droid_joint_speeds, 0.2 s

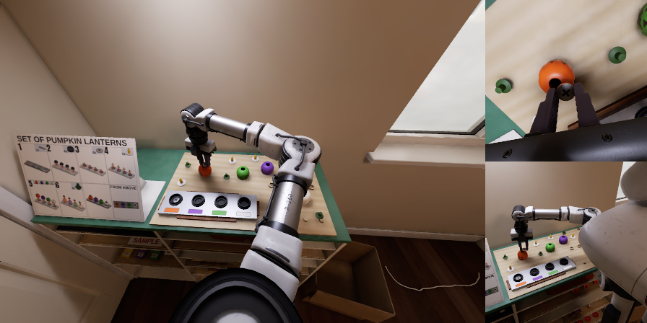R joints 36 96 -87 94 -85 92 -92, 775 106 965, 2 -1 -100, -49 -87 0, 23. Torso joints 652. Base. Camera 252 -8 1448, 73 -7 -68, -9 -100 0

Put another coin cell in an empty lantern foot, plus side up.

[0.27, -0.02, 0.10, 0.88, 0.04, 0.01, 0.61, 0.88, -0.001, 0.000, 0.000, 0.00]
